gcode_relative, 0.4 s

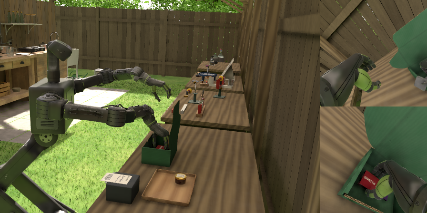R 601 -8 845, -1 0 -100, 96 -29 -1, 53, tips 16 11 125, 21 79 126, 4 79 125, -12 79 121, -28 76 110. L 619 178 1080, 40 -13 -91, -87 28 -42, 44, tips 15 -17 124, 21 -76 125, 4 -76 125, -12 -77 122, -27 -79 109. Base. Camera 433 -1677 1514, 9 96 -25, 100 -8 5

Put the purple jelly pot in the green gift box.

T1 G91 G1 X-8.6 Y-18.2 Z72.6 A0.0 B0.0 C0.4 S71.4
T1 M100 (thumb) -1.1 -3.9 0.1
T1 M100 (index) 0.0 8.0 -0.1
T1 M100 (middle) 0.0 9.0 0.0
T1 M100 (ring) 0.0 8.1 0.0
T1 M100 (little) 0.3 12.6 -0.9
T2 G91 G1 X0.0 Y0.3 Z0.0 A0.0 B0.0 C0.0 S44.1
